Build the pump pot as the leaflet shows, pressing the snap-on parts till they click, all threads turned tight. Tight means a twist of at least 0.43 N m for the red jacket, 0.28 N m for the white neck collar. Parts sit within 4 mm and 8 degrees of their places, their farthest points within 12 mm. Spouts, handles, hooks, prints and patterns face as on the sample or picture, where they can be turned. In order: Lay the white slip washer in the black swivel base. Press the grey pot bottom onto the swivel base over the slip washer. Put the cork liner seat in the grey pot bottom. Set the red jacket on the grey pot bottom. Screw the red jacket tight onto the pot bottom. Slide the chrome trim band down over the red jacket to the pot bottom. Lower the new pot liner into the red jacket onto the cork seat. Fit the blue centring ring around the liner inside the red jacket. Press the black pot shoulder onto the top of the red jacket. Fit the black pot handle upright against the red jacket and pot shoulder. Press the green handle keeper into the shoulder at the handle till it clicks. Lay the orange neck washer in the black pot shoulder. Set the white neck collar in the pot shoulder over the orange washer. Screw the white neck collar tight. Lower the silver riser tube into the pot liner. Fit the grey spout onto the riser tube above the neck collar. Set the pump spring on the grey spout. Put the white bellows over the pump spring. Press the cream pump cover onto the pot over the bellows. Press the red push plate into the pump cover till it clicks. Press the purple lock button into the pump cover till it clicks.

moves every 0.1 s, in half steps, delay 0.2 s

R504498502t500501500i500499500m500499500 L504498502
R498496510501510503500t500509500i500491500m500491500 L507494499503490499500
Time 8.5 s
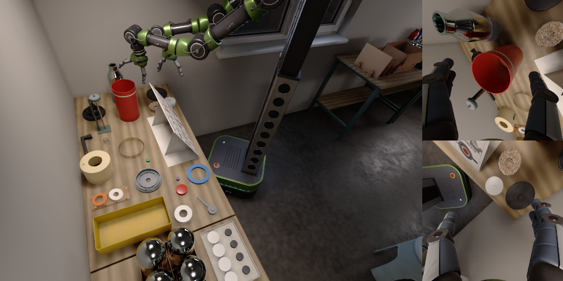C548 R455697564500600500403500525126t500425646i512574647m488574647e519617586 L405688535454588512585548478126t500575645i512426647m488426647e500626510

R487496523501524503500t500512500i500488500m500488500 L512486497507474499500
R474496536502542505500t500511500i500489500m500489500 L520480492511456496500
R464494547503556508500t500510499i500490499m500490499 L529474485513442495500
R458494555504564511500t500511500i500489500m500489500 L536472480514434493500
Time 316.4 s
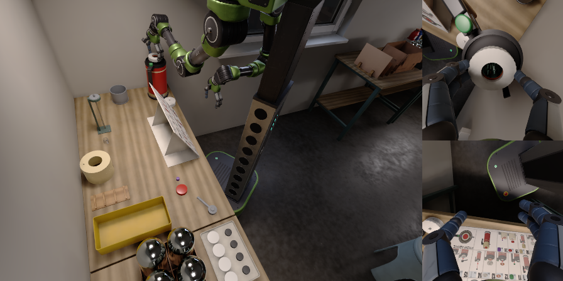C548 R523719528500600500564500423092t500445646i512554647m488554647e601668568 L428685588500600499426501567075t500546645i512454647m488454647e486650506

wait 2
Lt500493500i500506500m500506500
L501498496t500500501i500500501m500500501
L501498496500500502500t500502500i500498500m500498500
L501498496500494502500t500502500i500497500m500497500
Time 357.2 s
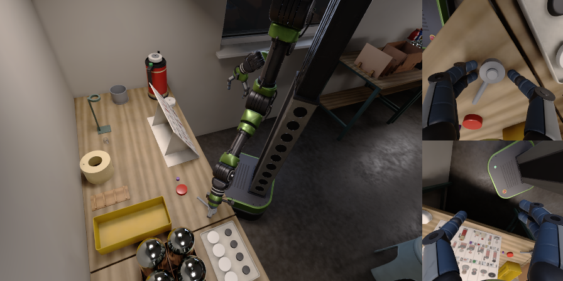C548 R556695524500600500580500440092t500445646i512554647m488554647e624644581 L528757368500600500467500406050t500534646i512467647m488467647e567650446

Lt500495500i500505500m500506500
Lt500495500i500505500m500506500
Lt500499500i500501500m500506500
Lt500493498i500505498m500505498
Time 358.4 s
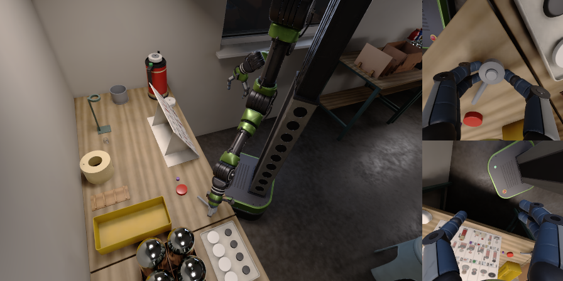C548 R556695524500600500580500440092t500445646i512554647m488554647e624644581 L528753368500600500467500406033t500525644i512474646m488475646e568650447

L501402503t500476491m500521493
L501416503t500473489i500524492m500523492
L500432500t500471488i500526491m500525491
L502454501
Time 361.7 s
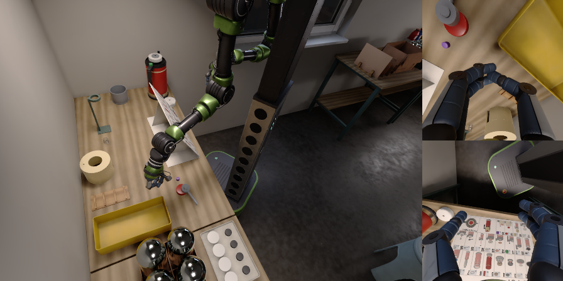C548 R522695528500600500565500424092t500445646i512554647m488554647e600644568 L460730382500600500447500415000t500499638i512497642m488498643e524650459

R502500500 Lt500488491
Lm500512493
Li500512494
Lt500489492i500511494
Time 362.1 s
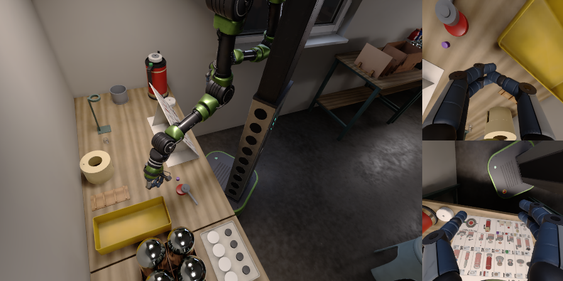C548 R522695528500600500565500424092t500445646i512554647m488554647e600644568 L460730382500600500447500415000t500499638i512497642m488498642e524650459

Lm500511494
Lt500490492
Lt500513507i500493506m500493506
Lt500522507i500482506m500481506
Lt500530506i500474505m500473505
Lt500531503i500470502m500470502
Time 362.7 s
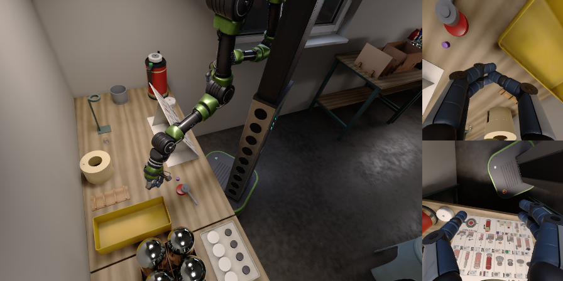C548 R522695528500600500565500424092t500445646i512554647m488554647e600644568 L460730382500600500447500415000t500503639i512496645m488496644e524650459

Lt500522501i500477500m500477500
Li500486499
Li500494499m500494499
Lt500501500i500499499m500499499
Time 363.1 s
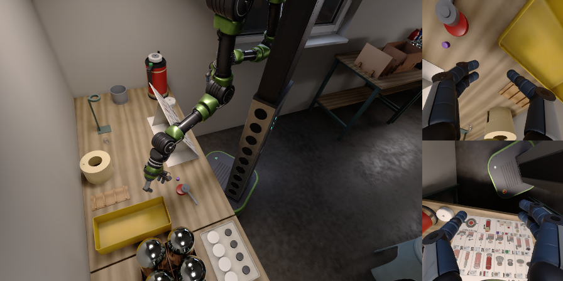C548 R522695528500600500565500424092t500445646i512554647m488554647e600644568 L460730382500600500447500415049t500534645i512468648m488468648e524650459

hold
Lt500499501
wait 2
Lt500499500i500501499m500501499
Li500501500
Lm500501500
hold
L506498499502490500500
L514498498506474499500
L525498496510456500500
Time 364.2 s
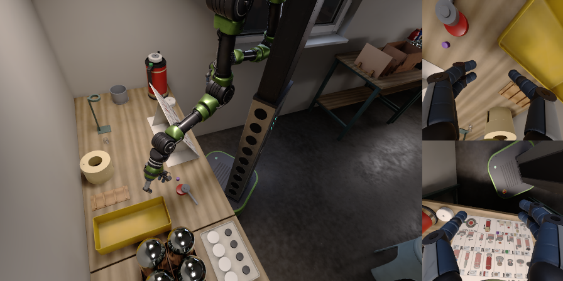C548 R522695528500600500565500424092t500445646i512554647m488554647e600644568 L460730382500600501447500415056t500537645i512464647m488464647e524650459

L533498498513442498500
L537498498514434498500
L539498499513430498500
L540498501513426498500
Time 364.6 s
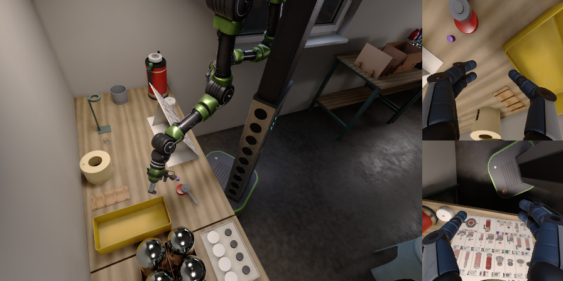C548 R522695528500600500565500424092t500445646i512554647m488554647e600644568 L464730382499600506469506405056t500537645i512464647m488464647e524650458

L542500503511426496500
L542500505511426496500
L539502507509426495500
L539504509509426495500
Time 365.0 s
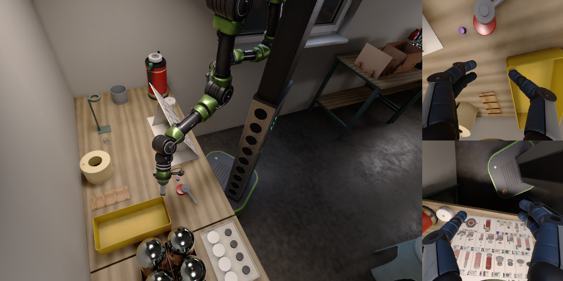C548 R522695528500600500565500424092t500445646i512554647m488554647e600644568 L470730382497599512505512401056t500537645i512464647m488464647e523650457

L539506509509426495500
L541508511509426495500
L540508513509426495500
L538508513509426495500
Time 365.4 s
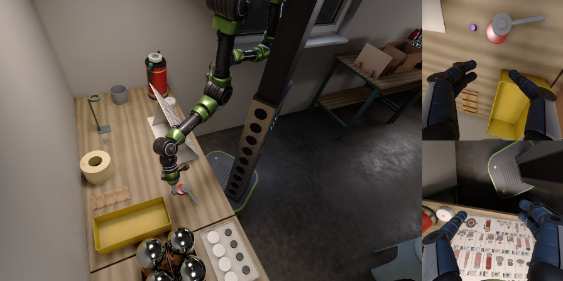C548 R522695528500600500565500424092t500445646i512554647m488554647e600644568 L477731384492598516550517415056t500537645i512464647m488464647e522650457

L536508512509426493500
L536508512509426493500
L536508514507428493500
L534510514507428493500
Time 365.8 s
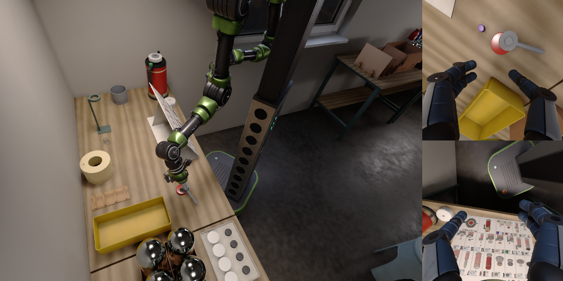C548 R522695528500600500565500424092t500445646i512554647m488554647e600644568 L483732386488598516581519444056t500537645i512464647m488464647e521650456

L534510516507428493500
L532510516509426493500
L532512516509426493500
L528512513507426493500
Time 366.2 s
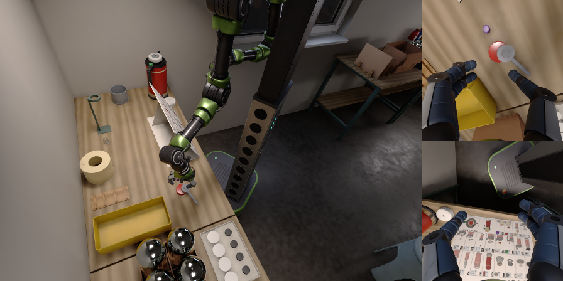C548 R522695528500600500565500424092t500445646i512554647m488554647e600644568 L488734388485598515596518478056t500537645i512464647m488464647e520650454

L526514513507428493500
L524514512507428493500
L522514514509426493500
L518516513509430493500
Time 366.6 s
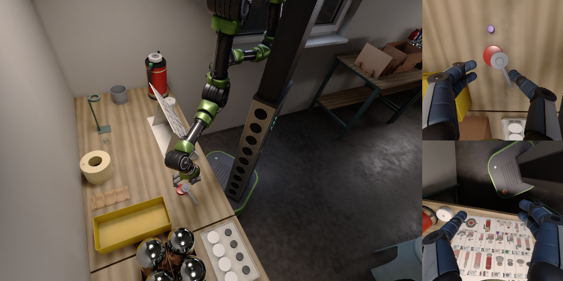C548 R522695528500600500565500424092t500445646i512554647m488554647e600644568 L493736390482598512596514525056t500537645i512464647m488464647e519650453

L512516510507434493500
L509514508507444495500
L507512505505454497500
L504508503502470498500
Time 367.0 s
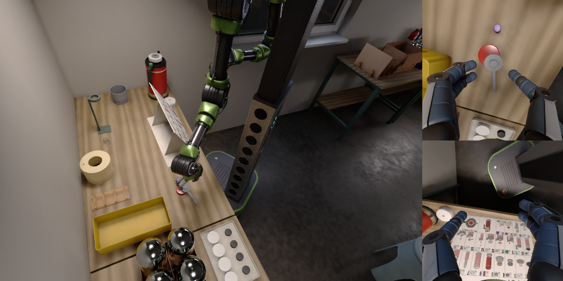C548 R522695528500600500565500424092t500445646i512554647m488554647e600644568 L495739392482598509582510557056t500537645i512464647m488464647e519650451

L502504502502484498500
hold
hold
hold
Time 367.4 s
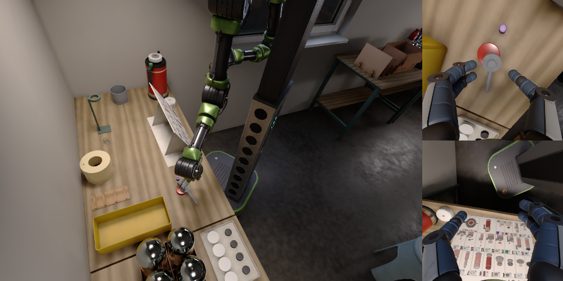C548 R522695528500600500565500424092t500445646i512554647m488554647e600644568 L496740393482598508568507573056t500537645i512464647m488464647e518650450

L498518500500504502500
L496536499499508504500
L494548501501508504500
L493550503
L493544503500502502500
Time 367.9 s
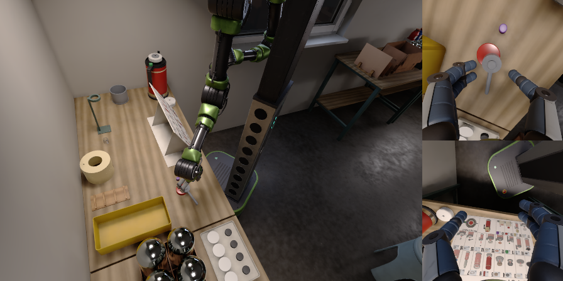C548 R522695528500600500565500424092t500445646i512554647m488554647e600644568 L496743393481598508569507572056t500537645i512464647m488464647e518650449

L493536503
L495522503
hold
hold
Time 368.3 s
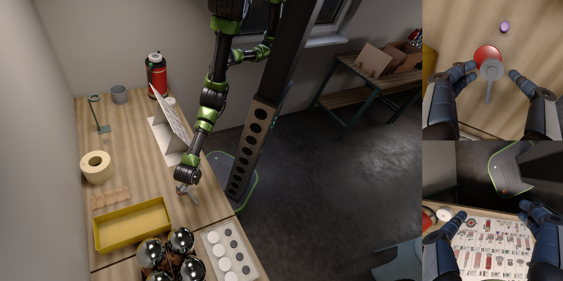C548 R522695528500600500565500424092t500445646i512554647m488554647e600644568 L494750393480598509570507571056t500537645i512464647m488464647e516649445

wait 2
Lt500495500i500505500m500505500
hold
Lt500495500i500505500m500505500
Lt500495500i500506500m500505500
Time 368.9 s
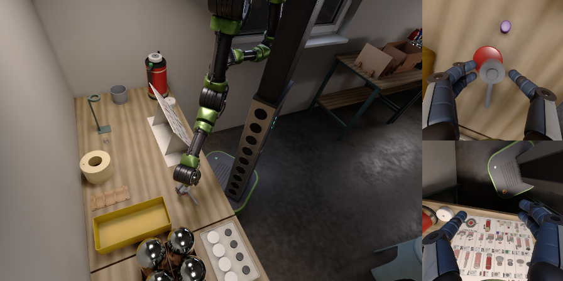C548 R522695528500600500565500424092t500445646i512554647m488554647e600644568 L494752393480598509570508571056t500537645i512464647m488464647e516649444

Lt500495500i500506500m500506500
Lt500495500i500506500
Lt500495500i500506500m500506500
Lt500501500i500501500m500506500
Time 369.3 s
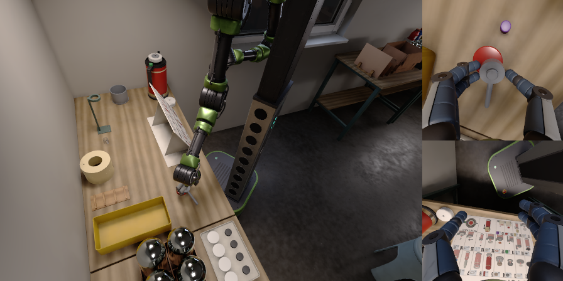C548 R522695528500600500565500424092t500445646i512554647m488554647e600644568 L494752393480598509570508571042t500530645i512471647m488471647e516649444

Lt500495499i500505499m500505499
Lt500482494i500514496m500513496
Lt500471488i500522492m500519492
Lt500477491i500517494m500516494
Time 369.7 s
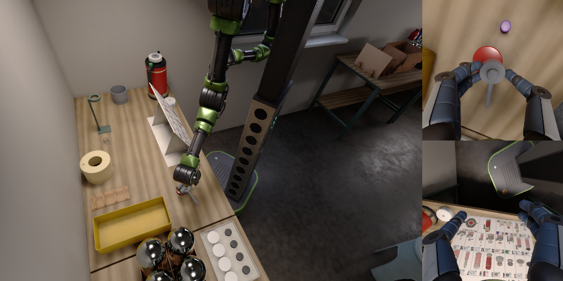C548 R522695528500600500565500424092t500445646i512554647m488554647e600644568 L494752393480598509570508571038t500530646i512474647m488475647e516649444

Lt500478492i500518494m500518494
Lt500478493i500519494m500520494
hold
Lt500477492i500520493m500521493
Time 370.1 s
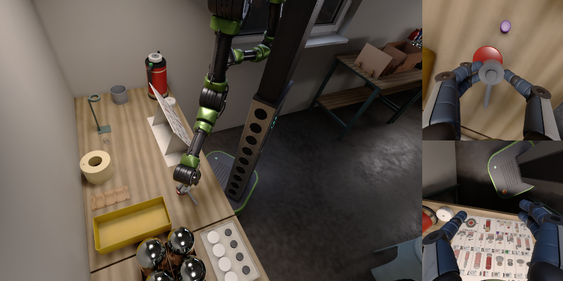C548 R522695528500600500565500424092t500445646i512554647m488554647e600644568 L494752393480598509570508571033t500526644i512476647m488475646e516649444

hold
Lt500476491i500521493
L502494500t500475491m500522493
L500472502500502500500t500474490i500522492m500522492
L495450505500508500500m500523492
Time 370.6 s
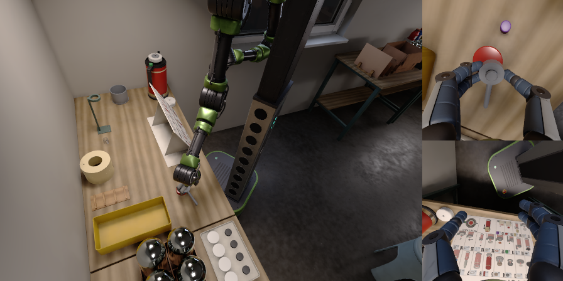C548 R522695528500600500565500424092t500445646i512554647m488554647e600644568 L494752393480598509570508571033t500526644i512476646m488475646e516649444

L477438516496524499500i500523492
L456440531494542501500t500473489m500524492
L430446551492558501500t500471488i500525491m500526491
L411454568489568502500
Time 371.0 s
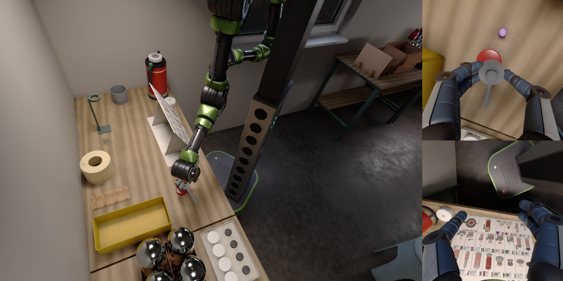C548 R522695528500600500565500424092t500445646i512554647m488554647e600644568 L492744394481598509575508566033t500526644i512476646m488475646e517650448

L401458580489574502500
L396460588489576504500
L395462592489576504500
L394462596489576506500
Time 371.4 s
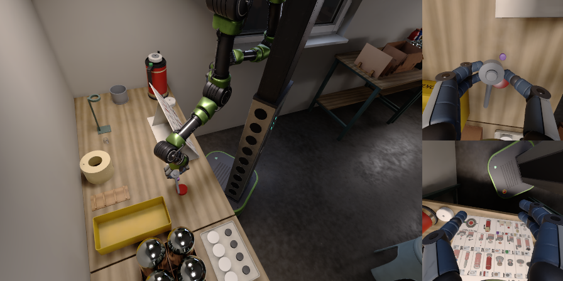C548 R522695528500600500565500424092t500445646i512554647m488554647e600644568 L480738403484598510592511537033t500526644i512476646m488475646e521650455

L398462598491574507500
L400460600491574507500
L401460603491574505500
L403458605491574505500
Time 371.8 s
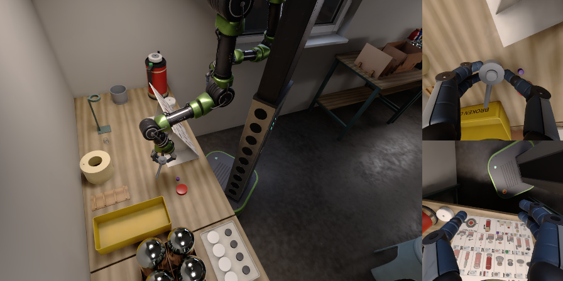C548 R522695528500600500565500424092t500445646i512554647m488554647e600644568 L460731421487599510598514489033t500526644i512476646m488475646e524650456

L406458608491572505500
L410456610493572507500
L420454614493572505500
L425452617493572505500
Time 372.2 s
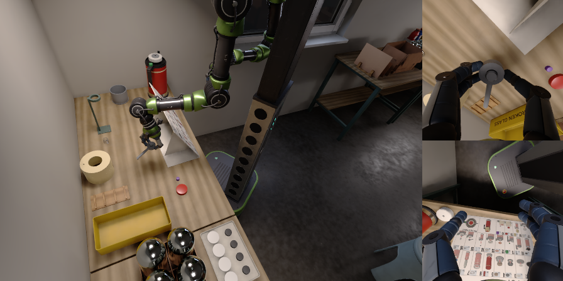C548 R522695528500600500565500424092t500445646i512554647m488554647e600644568 L445724438489599509585514449033t500526644i512476646m488475646e521650453

L434452623491570505500
L442450626491570505500
L447450629493568505500
L453448630493568503500
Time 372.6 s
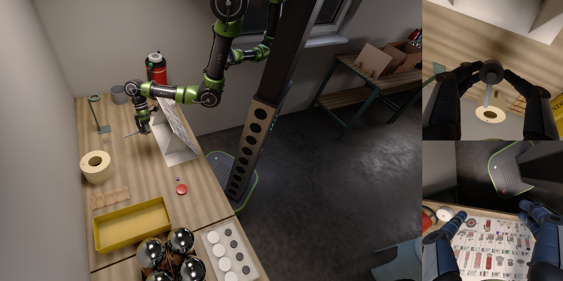C548 R522695528500600500565500424092t500445646i512554647m488554647e600644568 L432716457490599508558512419033t500526644i512476646m488475646e513650453

L460446629493566503500
L464442630492564501500
L468440630492562501500
L469438631494562501500
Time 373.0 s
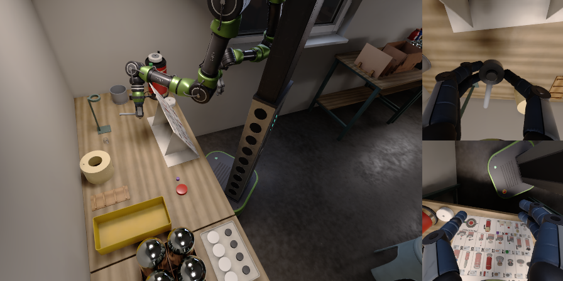C548 R522695528500600500565500424092t500445646i512554647m488554647e600644568 L425709476491599507527509404033t500526644i512476646m488475646e506649458

L471438631494562501500
L475440632496562501500
L479440632494562501500
L485440633496562499500
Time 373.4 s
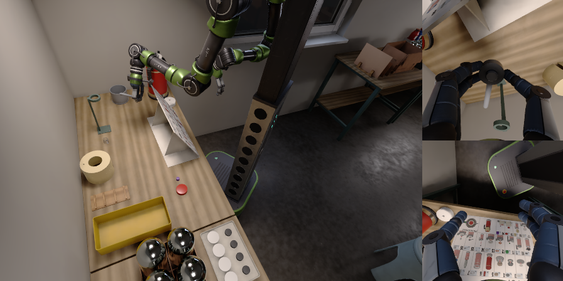C548 R522695528500600500565500424092t500445646i512554647m488554647e600644568 L419698500494600505487504401033t500526644i512476646m488475646e498646466

L493442635496562499500
L499446636496562499500
L509450636496564499500
L515454637496564499500
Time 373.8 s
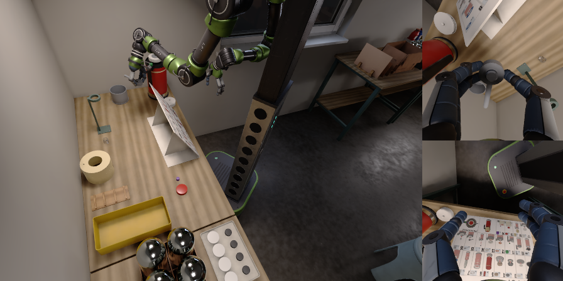C548 R522695528500600500565500424092t500445646i512554647m488554647e600644568 L416689522496600504454501411033t500526644i512476646m488475646e491642477

L521454638496564499500
L525456638496564499500
L527456637498566500500
L529458637498568500500
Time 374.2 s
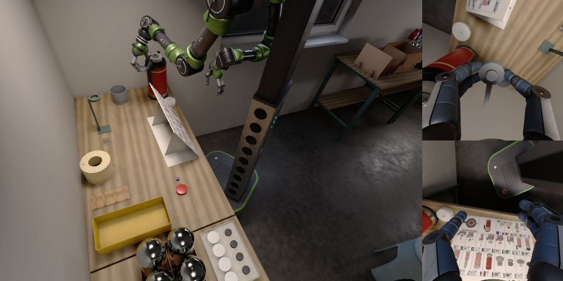C548 R522695528500600500565500424092t500445646i512554647m488554647e600644568 L418681545497600502425499434033t500526644i512476646m488475646e488637488

L531460637498570498500
L534466636498570498500
L532478623500568498500
L530492609500564500500
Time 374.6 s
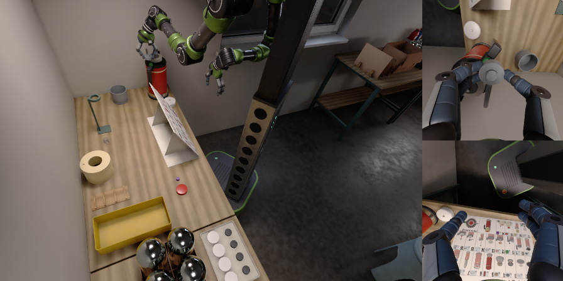C548 R522695528500600500565500424092t500445646i512554647m488554647e600644568 L423675568499600501405499467033t500526644i512476646m488475646e487631500

L523508579500554500500
L517516554500542500500
L509514528500526500500
L504508511
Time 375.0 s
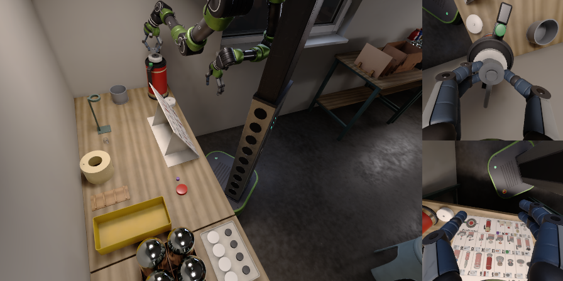C548 R522695528500600500565500424092t500445646i512554647m488554647e600644568 L427674585500600500400500502033t500526644i512476646m488475646e487624509

L502502500502504500500
hold
hold
Li500525490m500526489
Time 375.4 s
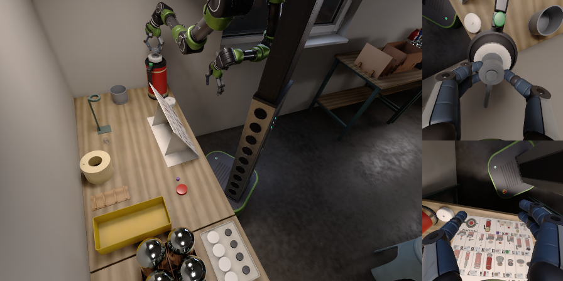C548 R522695528500600500565500424092t500445646i512554647m488554647e600644568 L428676588500600499401500510033t500526644i512476646m488475646e487623511

hold
hold
L501498496
L501498494
